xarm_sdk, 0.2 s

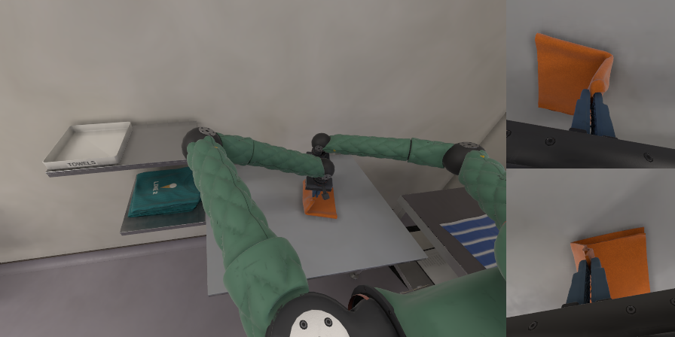R 894 -94 136, 15 -8 -98, -23 -97 4, 4. L 727 -48 138, 20 -10 -98, 24 97 -5, 4. Base. Camera 31 334 966, 73 -9 -67, -10 -99 2
right.set_servo_cartesian([894.4, -94.3, 136.4, 177.5, -9.7, -13.1])
right.set_gripper_position(33)
left.set_servo_cartesian([727.5, -48.1, 138.1, -177.1, 12.4, 166.8])
left.set_gripper_position(30)
base.move(0.0, 0.0, 0.0)

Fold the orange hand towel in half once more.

right.set_servo_cartesian([894.2, -97.7, 138.0, 178.0, -9.8, -13.3])
right.set_gripper_position(11)
left.set_servo_cartesian([726.6, -51.2, 140.4, -177.6, 12.4, 166.7])
left.set_gripper_position(0)
